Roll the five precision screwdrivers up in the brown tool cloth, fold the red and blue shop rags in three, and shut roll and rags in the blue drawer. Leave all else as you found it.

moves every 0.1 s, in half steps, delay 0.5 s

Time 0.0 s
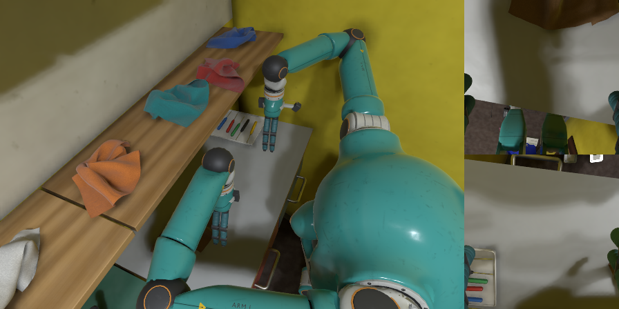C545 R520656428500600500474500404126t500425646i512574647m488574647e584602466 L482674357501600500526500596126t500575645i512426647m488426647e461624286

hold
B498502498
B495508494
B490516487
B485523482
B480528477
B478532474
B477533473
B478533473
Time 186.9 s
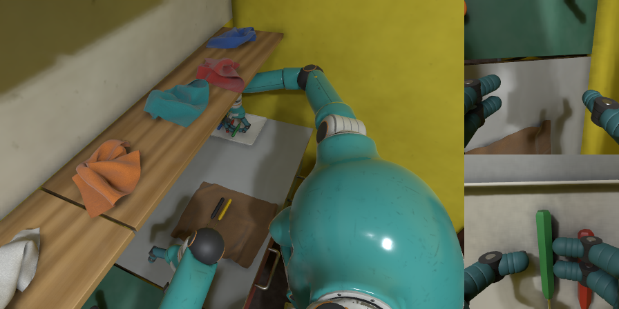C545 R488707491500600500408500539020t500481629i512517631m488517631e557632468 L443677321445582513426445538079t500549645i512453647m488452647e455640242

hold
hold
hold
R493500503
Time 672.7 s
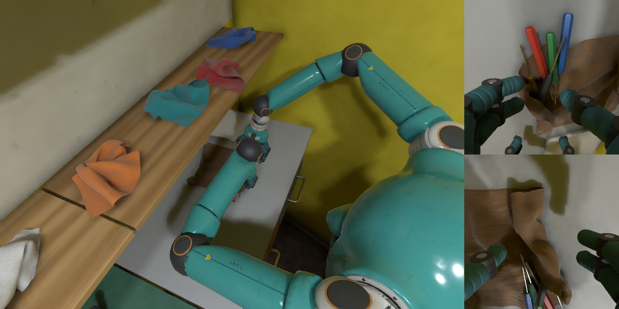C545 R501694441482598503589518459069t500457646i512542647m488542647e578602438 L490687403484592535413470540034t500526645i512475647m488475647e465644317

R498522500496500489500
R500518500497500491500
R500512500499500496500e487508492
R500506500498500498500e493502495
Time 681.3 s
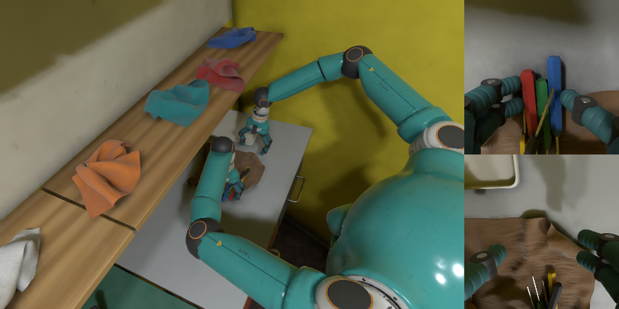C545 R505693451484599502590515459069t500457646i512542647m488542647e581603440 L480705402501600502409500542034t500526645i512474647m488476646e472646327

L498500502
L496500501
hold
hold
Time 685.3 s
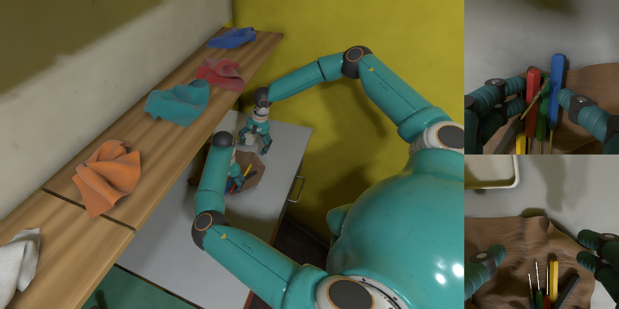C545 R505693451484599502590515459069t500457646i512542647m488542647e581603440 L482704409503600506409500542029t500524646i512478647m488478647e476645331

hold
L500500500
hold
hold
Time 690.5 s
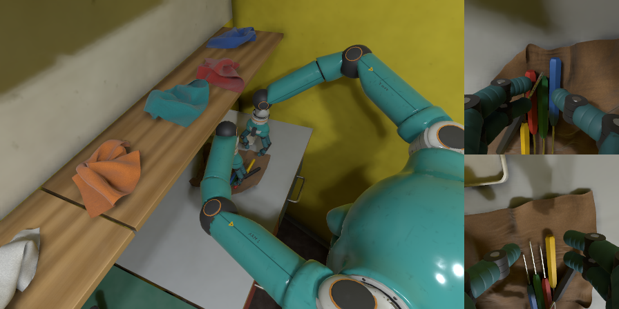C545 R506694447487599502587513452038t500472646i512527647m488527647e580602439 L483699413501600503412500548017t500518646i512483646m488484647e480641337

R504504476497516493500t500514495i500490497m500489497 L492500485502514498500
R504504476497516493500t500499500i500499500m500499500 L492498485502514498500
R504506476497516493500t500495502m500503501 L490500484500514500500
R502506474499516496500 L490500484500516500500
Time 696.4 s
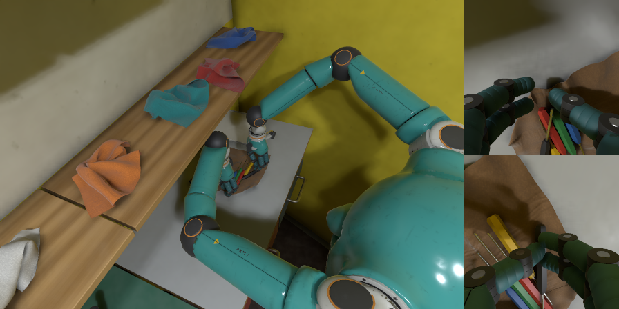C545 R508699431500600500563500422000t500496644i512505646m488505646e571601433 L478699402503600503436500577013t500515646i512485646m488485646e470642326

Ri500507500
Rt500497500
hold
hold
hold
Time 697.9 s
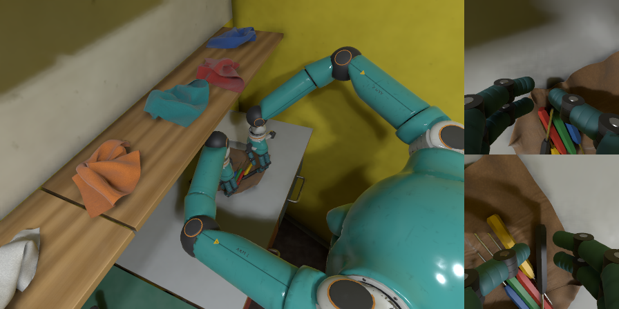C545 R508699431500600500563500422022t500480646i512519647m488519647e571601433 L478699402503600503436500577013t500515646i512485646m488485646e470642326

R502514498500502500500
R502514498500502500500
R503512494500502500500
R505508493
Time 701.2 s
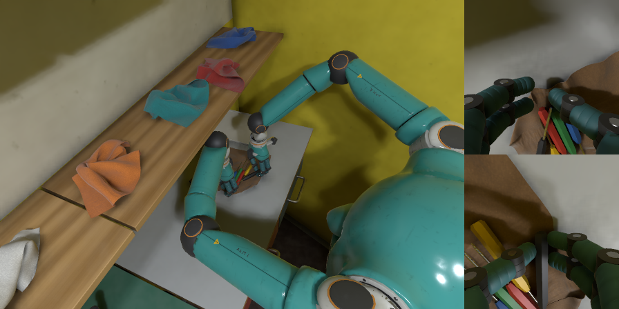C545 R508705429500600500560500420010t500486646i512513647m488513647e570604434 L478699402503600503436500577013t500515646i512485646m488485646e470642326

R500496502
R500492500
R500490500
R500490500
R500494500
R500496500
R500498500
hold
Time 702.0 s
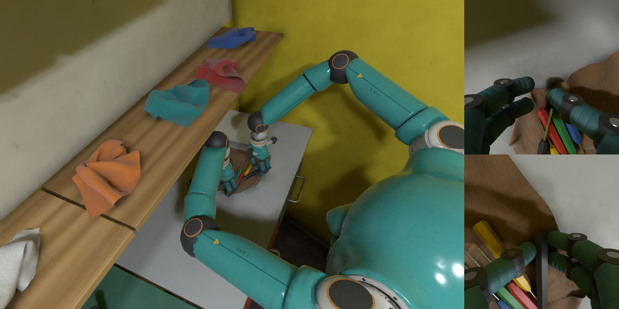C545 R508704429500600500560500420010t500486646i512513647m488513647e570603434 L478699402504600503436500577013t500515646i512485646m488485646e470642326

hold
R497498508500496500500e496498497 L500502500
R494494513500492500500 L500504500
R493490519500486500500 L502506502500498502500
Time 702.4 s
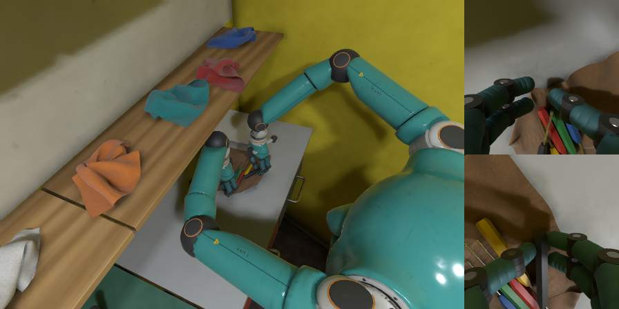C545 R508703429500600500560500420010t500486646i512513647m488513647e571602434 L478699402503600503436500577013t500515646i512485646m488485646e470642326

R490490525500482500500 L502508502498496502500
R488494524500480500500 L502508502
R488500522500482500500 L502508502
R489500520500482500500 L502508502500498502500
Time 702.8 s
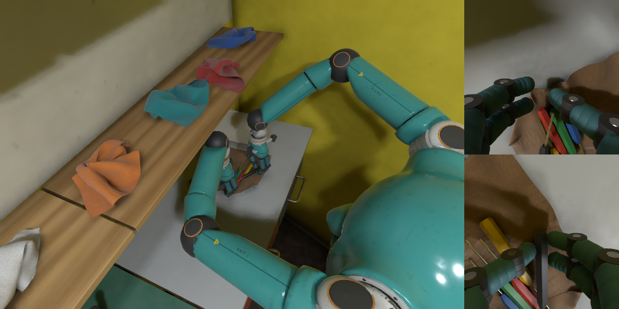C545 R508702430500600500562500421010t500486646i512513647m488513647e570602434 L478699402503600503436500577013t500515646i512485646m488485646e470642326

R489500520502480500500 L500508500
R487500518502480502500 L500508500
R489500518500480500500 L500508502
R489500520500482500500e490510496 L500508502
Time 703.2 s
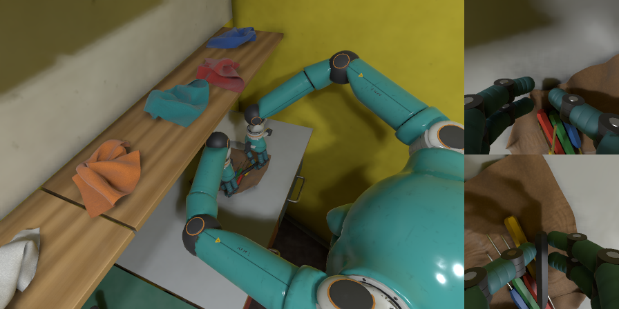C545 R506700435500600500571500430010t500486646i512513647m488513647e570604434 L478701402503600502435500576013t500515646i512485646m488485646e471642327

R487500520500482500500e491508494 L500508502
R487498520500480500500 L502508500
R489500518500482500500 L502508500
R492500515502486502500 L502506502
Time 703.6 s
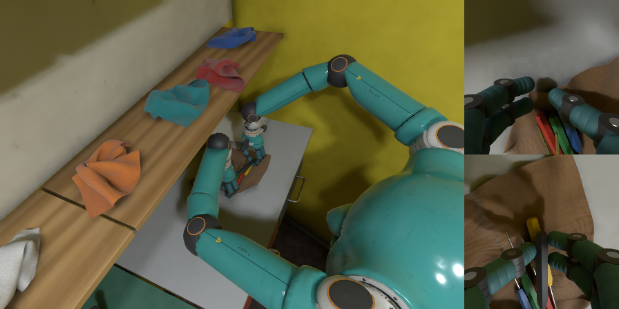C545 R503700439500600500580500441010t500486646i512513647m488513647e570607435 L478702403502600502434500575013t500515646i512485646m488485646e471643327

R494500509502490500500
R497500506500494500500
hold
hold
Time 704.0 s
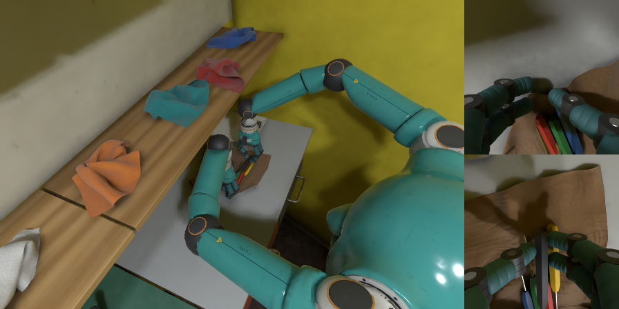C545 R501700444500600500588499453010t500486646i512513647m488513647e568610434 L478704403502600502434500575013t500515646i512485646m488485646e472643327

hold
L499502504
L499504508
L502502511
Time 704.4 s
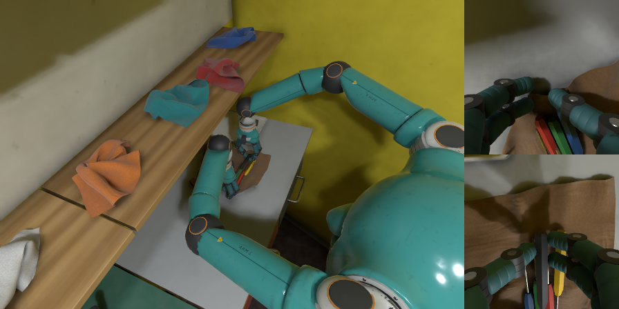C545 R500700445500600500591500459010t500486646i512513647m488513647e567611434 L478704403502600502434500575013t500515646i512485646m488485646e472644328

L504500513
L506500513
L508500513
L508500515
L506498515
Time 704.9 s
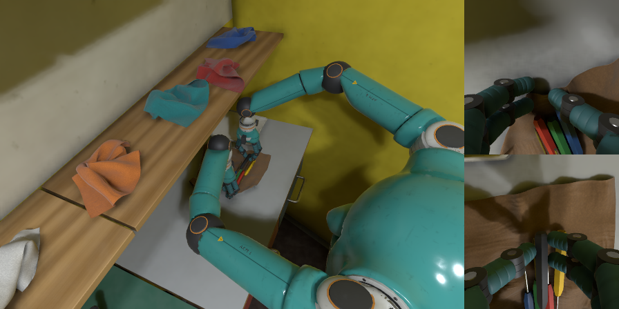C545 R500700445500600500591500458010t500486646i512513647m488513647e567611434 L478705404502600502434500575013t500515646i512485646m488485646e473644328

L506500513
L506500513
L506500511
L505500509
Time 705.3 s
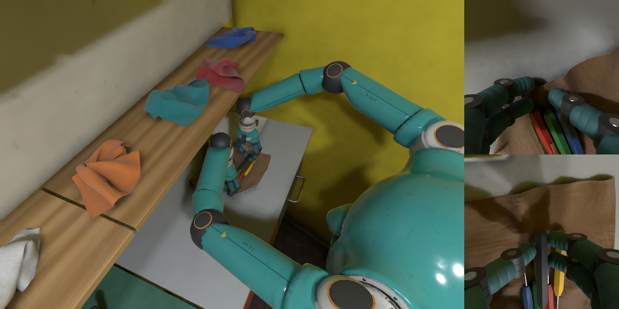C545 R500700445500600500591500458010t500486646i512513647m488513647e567611434 L480705407502600502434500575013t500515646i512485646m488485646e475643331

hold
hold
hold
L497494493500498500500
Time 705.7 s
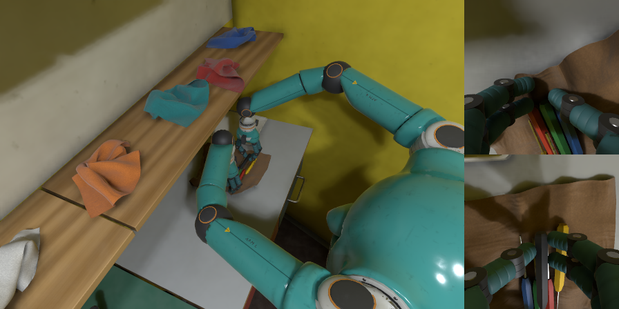C545 R500700445500600500591500458010t500486646i512513647m488513647e567611434 L481705410502600502434500575013t500515646i512485646m488485647e478643334

R498502498 L498488488500496500500
R498504498 L500484486500492498500
R499506496498500500500 L506484489503486496500
L508482489503484496500
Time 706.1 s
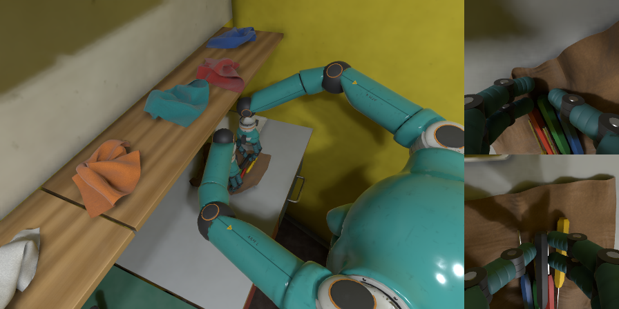C545 R500700445500600500591500458010t500486646i512513647m488513647e567611434 L481705411502600502434500575013t500515646i512485646m488485647e479643335

R498504498498500502500 L510482487502484498500
R498506498 L508482487502484498500
R501506496 L508482489503484496500
R501504496 L507484493503488496500
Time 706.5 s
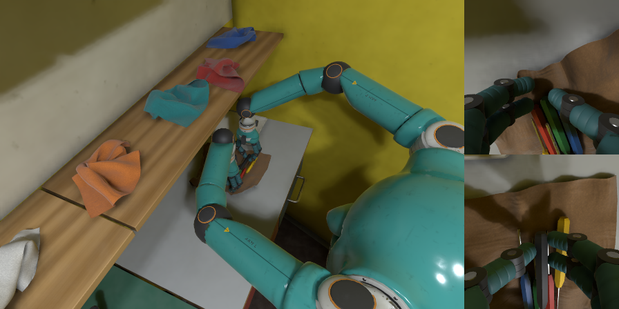C545 R499701445500600500591500459010t500486646i512513647m488513647e567612434 L481703409502600502432500573013t500515646i512485646m488485647e477642333

L505490495502492498500
R500502500 L503496496500496500500
hold
hold
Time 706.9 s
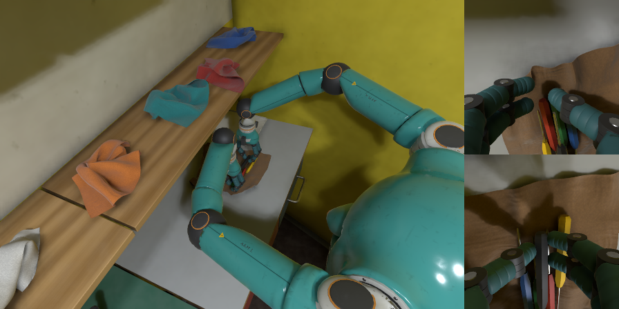C545 R499702444499600499591500458010t500486646i512513647m488513647e567613434 L483699407503600505423499564013t500515646i512485646m488485647e473642330

hold
Rt500503499i500498499m500497499
Rt500501500i500499500m500499500
Rt500499500i500501500m500502500
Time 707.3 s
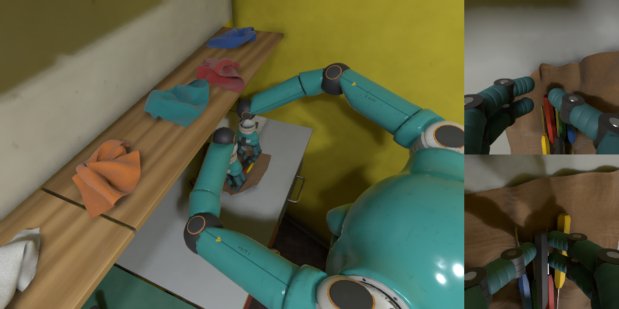C545 R499702444499600499591500458010t500486646i512513647m488513647e567613434 L484697405504600506419500559013t500515646i512485646m488485647e472642328

Rt500497500i500503500m500503500
Rt500496500i500504500m500504500
Rt500496500m500504500
hold
Rt500499499
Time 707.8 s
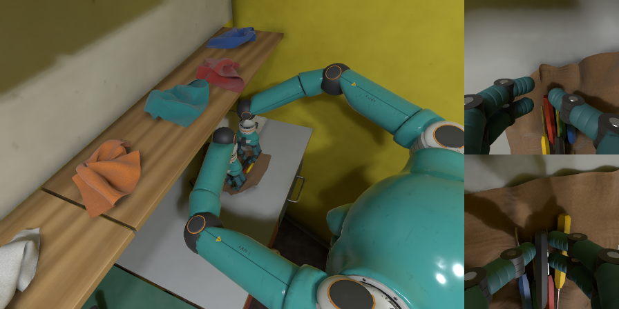C545 R499702444499600499591500458011t500486646i512514647m488513647e567613434 L484697405504600506419500559013t500515646i512485646m488485647e472642328

hold
hold
R500498500
hold
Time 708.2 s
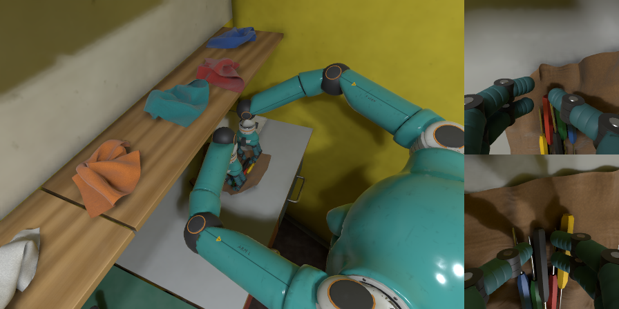C545 R499702444499600499591500458018t500482646i512517647m488517647e567613434 L484697405504600506419500559013t500515646i512485646m488485647e472642328

hold
hold
R500498500
hold
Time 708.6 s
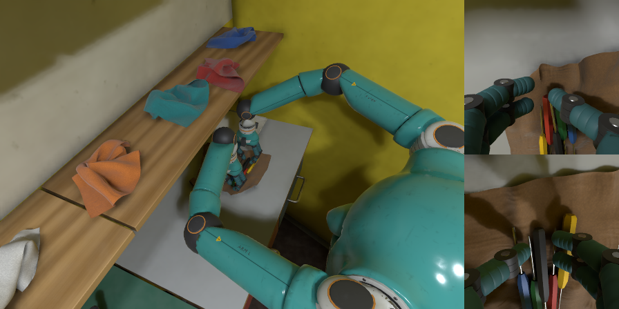C545 R499702444499600499591500458020t500481646i512518647m488518647e567613434 L484697405504600506419500559013t500515646i512485646m488485647e472642328

hold
hold
R502492502
R503484505
R508482513
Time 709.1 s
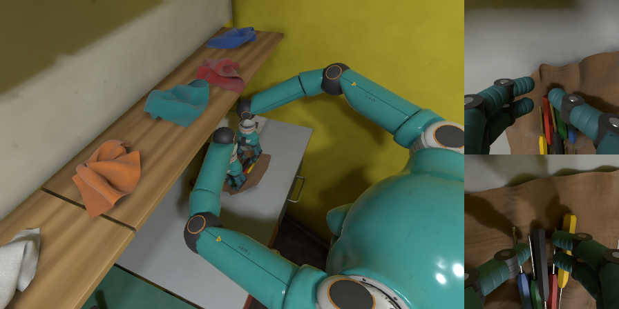C545 R499702444499600499591500458020t500481646i512518647m488518647e567613434 L484697405504600506419500559013t500515646i512485646m488485647e472642328

R513490522
R517496531e513498508
R521502536e515500508
R521502536e515502508
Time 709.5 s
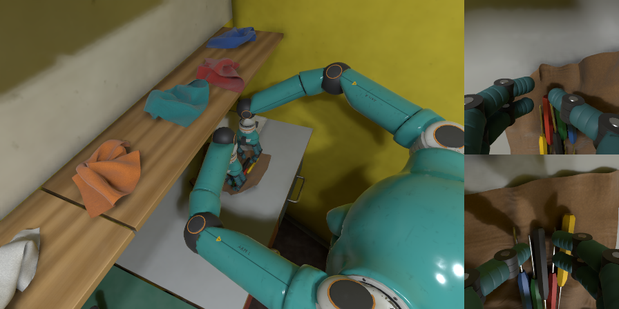C545 R499701444499600499591500458020t500481646i512518647m488518647e567612434 L484697405504600506419500559013t500515646i512485646m488485647e472642328

R521504534e515504510
R516502527e513504508
R511504518e509504506
R505498509
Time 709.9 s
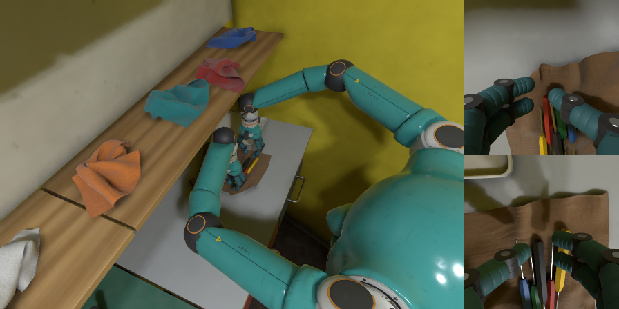C545 R502699449499600499591500458020t500481646i512518647m488518647e570611435 L484696405504600506419500559013t500515646i512485646m488485647e472642328

hold
hold
hold
R500502500 L508500501500498500500t500508500i500493500m500493500
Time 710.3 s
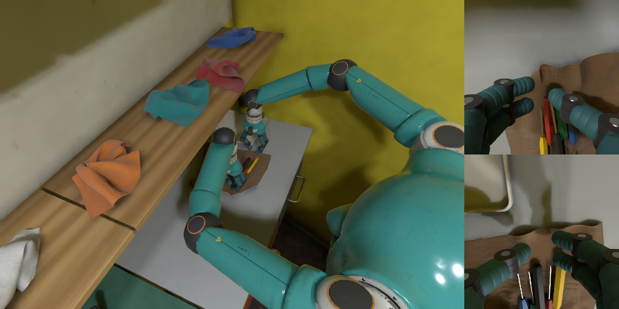C545 R506700456499600498591500459020t500481645i512518647m488518647e573612437 L484697405504600506419500559013t500515646i512485646m488485647e472642328

R502506498 L514500502500496500500
R502510498 L519500505502496498500
R504512499 L523500506502494498500
R504514499 L525500506500494500500
R504514499 L527500506500494500500
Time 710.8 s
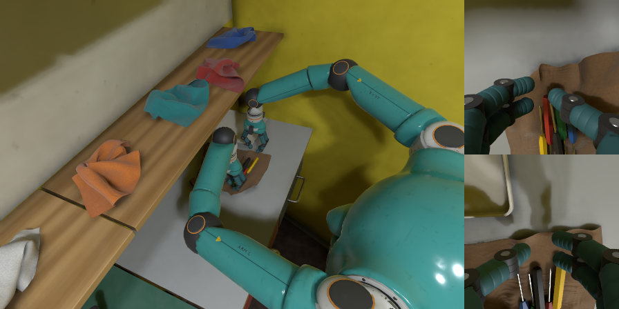C545 R507700457499600498591500458020t500481646i512518647m488518647e573612438 L484697405504600506419500559014t500516646i512485646m488485647e472642328

R505512497 L527500506502494498500
R505512497 L526500504502494498500
R501508494 L526500504500494500500
R496504489 L527500506500492500500
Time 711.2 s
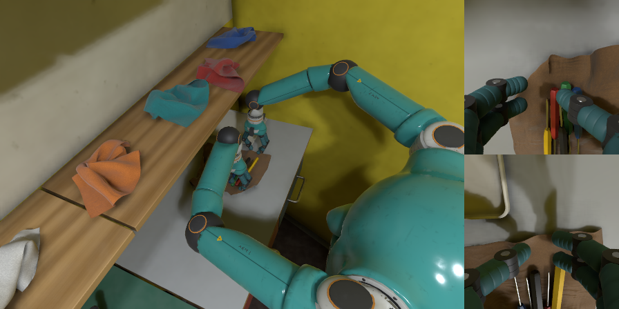C545 R507702456499600498591500458020t500481646i512518647m488518647e573613438 L489697406505600507417500555028t500523646i512479646m488478647e472642328

R494500487 L527500510500492500500
R494500487 L523502510500490500500
R494500487 L525502510500490500500
R494500487 L523502510500490500500
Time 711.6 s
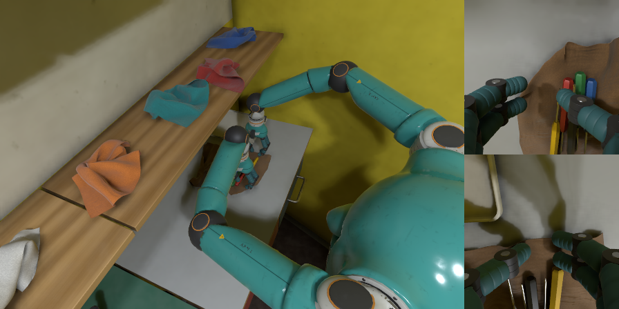C545 R508704456500600499591500458020t500481645i512518647m488518647e574614438 L494696407505600508414500552028t500523646i512478646m488478647e474643330

R493500491 L519502509500492500500
R495500493 L513502506
L506500503500498498500
L502500500
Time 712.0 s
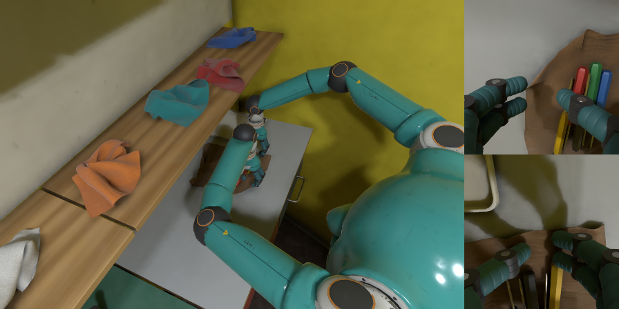C545 R507705453499600499591500458020t500481646i512518647m488518647e573614438 L500697409504600508411500546028t500523646i512478646m488478647e476643333

hold
hold
R502498502t500496500i500504500m500503500 L492500499500500502500
R502496502t500492500i500508500m500508500 L483500495
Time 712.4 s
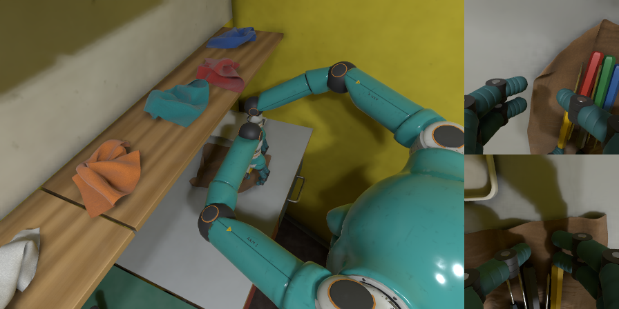C545 R506705451499600499591500458020t500481646i512518647m488518647e572614437 L503697411504600509409500542028t500523646i512478646m488478647e479644335

R501492504 L473500494498500502500
R501490504 L467502493
R503488507502500498500e499486496 L465500492498500502500
R503490505 L465500490
R504490503 L463500490498500502500
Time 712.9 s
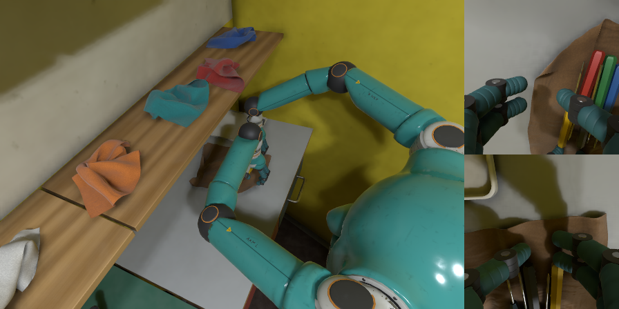C545 R506705451499600499591500458022t500480646i512519647m488519647e573614437 L503697411504600509409500541028t500523646i512478646m488478647e479644335

R506496501 L465504490496500501500
R508498499 L465502492496500501500
R511500496 L465500492
R513500494 L465500490498500502500
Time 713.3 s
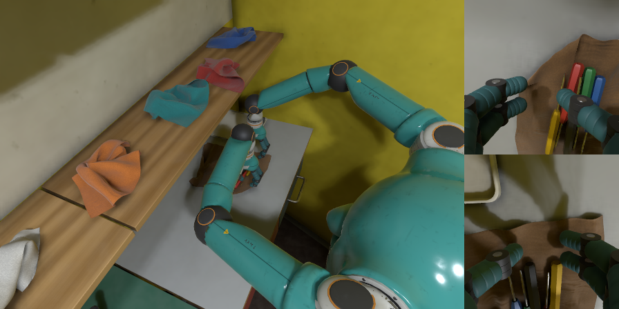C545 R507703452500600499591500458036t500473646i512525647m488526647e573612437 L496697409503600507409500541028t500523646i512478646m488478647e477643333

R511500494 L467500491498500502500
R511500496 L469504493498500502500
R511500496 L470510495
R511500496 L478522499498500500500
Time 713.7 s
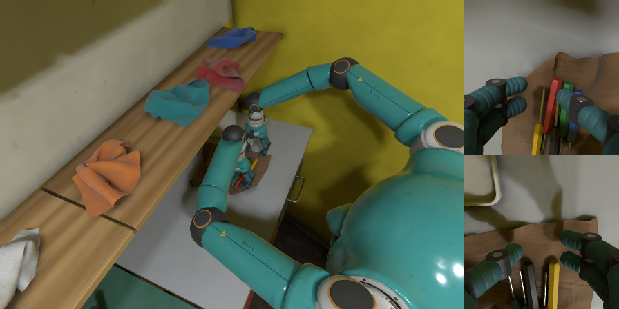C545 R508701453500600500591500459036t500473646i512526647m488526647e574611438 L489697407502600505409500542028t500523646i512478646m488478647e475642331

R511500494 L485530504
R511500494 L494528511
R511500496 L500520514
R509500497 L503512517
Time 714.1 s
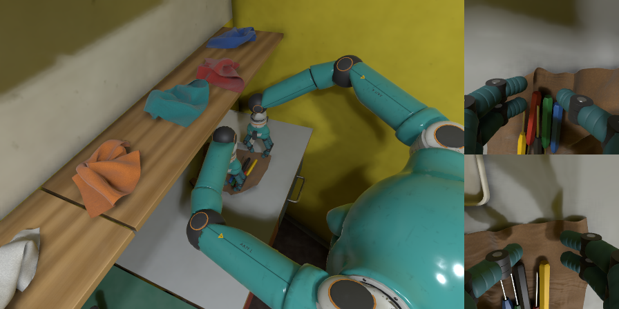C545 R510701451500600500591500459036t500473646i512526647m488526647e576609439 L482698405501600503409500541028t500523646i512478646m488478647e473641329

R505500497 L504504515
L505500509
hold
hold
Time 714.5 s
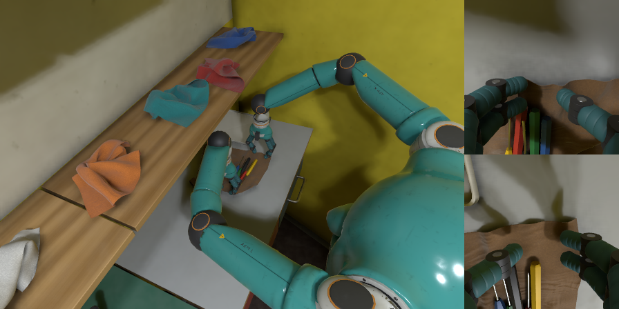C545 R513701450500600500591500459036t500473646i512526647m488526647e578608439 L478703406501600502409500541028t500523646i512478646m488478647e474643330

R500502500 L498490498t500501500i500499500m500499500
L498478498
R500504500 L503470496
R500504500 L509470495
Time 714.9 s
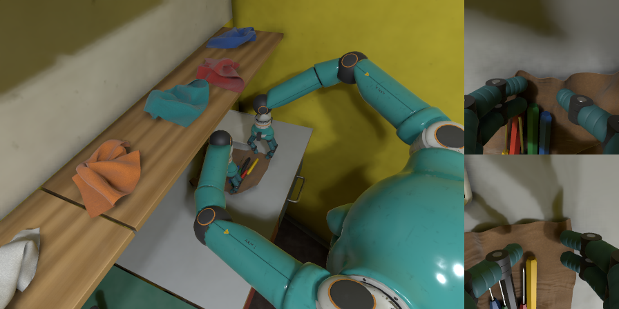C545 R514701450500600500591500458036t500473646i512526647m488526647e579608440 L479705409501600503409500542028t500523646i512478646m488478647e477643333

R500506500 L522478500
R500504500 L538490506
R500506500 L545498509
L545500507
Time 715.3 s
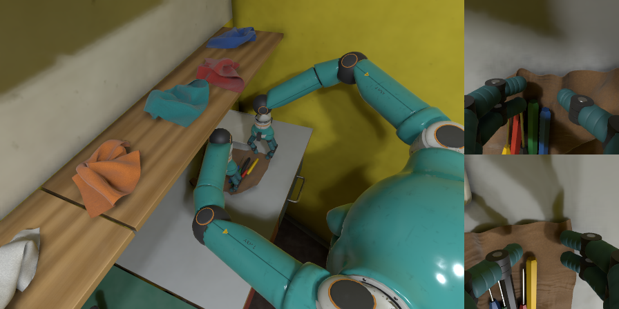C545 R514702450500600500591500459036t500473646i512526647m488526647e579608440 L479702409501600503409500541029t500524646i512478646m488478647e476642333

R500504500 L545500507
R500504500 L545500507
R500506500 L547500508
R502506500 L545500507
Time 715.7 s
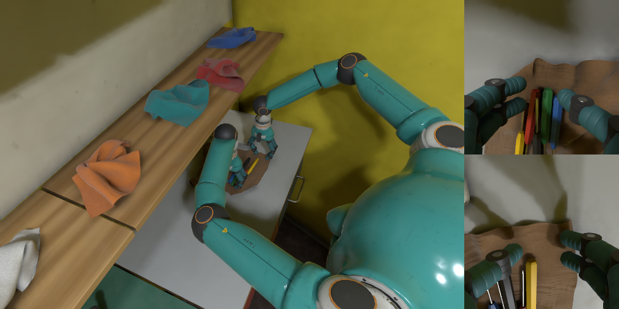C545 R514703450500600500591500459036t500473646i512526647m488526647e579609440 L484698409501600503409500541030t500524646i512477646m488477647e476640333

L543502507
R500504500 L540506506
R500506500 L527522506
R500506500 L515536504e514526504
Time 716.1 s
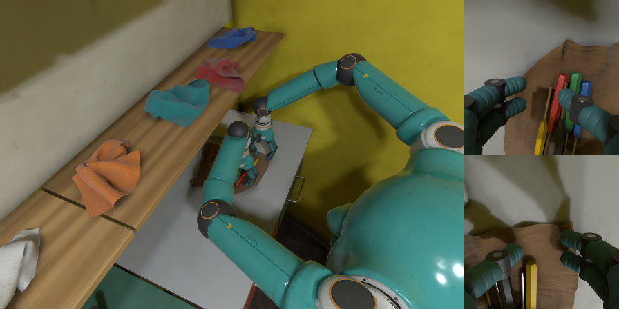C545 R514704450500600500591500459036t500473646i512526647m488526647e579609440 L494698411501600503409500541030t500524646i512477646m488477647e479641336

R500504500e494494497 L508534503
Re494494497 L506524503
R500504500i500501500 L500510502
L500504500
